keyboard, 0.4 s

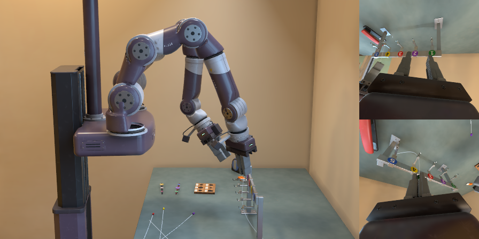R 215 510 1604, 20 96 18, -62 -2 78, 6. L 162 513 1791, 55 80 -25, 42 -1 91, 40. Camera 1556, 0 21 98, 100 0 0

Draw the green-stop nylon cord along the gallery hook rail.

R> a5 f46 w3 x6 L> a1
